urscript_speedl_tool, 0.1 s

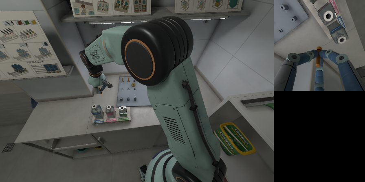R -235 487 424, -16 98 10, -86 -9 -51, 4, tips 0 -12 146, 8 4 146, -8 4 146. Base. Camera 1561, 0 76 65, 100 0 0

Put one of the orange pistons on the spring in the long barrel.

speedl(in_tool([0.106, 0.184, 0.078, -0.02, 0.02, -0.19]), a=5)
rq_move(255)
set_thumb([0.000, 0.000, 0.000])
set_index([0.000, 0.000, 0.000])
set_middle([0.000, 0.000, 0.000])
set_base([0.000, 0.000, 0.00])
